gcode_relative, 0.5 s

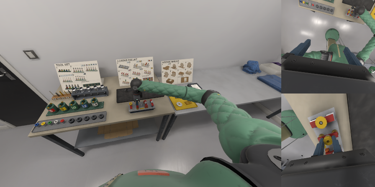R 666 -74 93, 0 0 -100, 100 -10 0, 26. L 419 263 870, 0 0 -100, 0 -100 0, 110. Base. Head -10 45. Camera 142 -12 741, 69 -12 -71, -17 -98 0

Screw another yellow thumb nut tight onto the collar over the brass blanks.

T1 G91 G1 X0.0 Y0.0 Z0.0 A0.0 B0.0 C22.8 S39.9
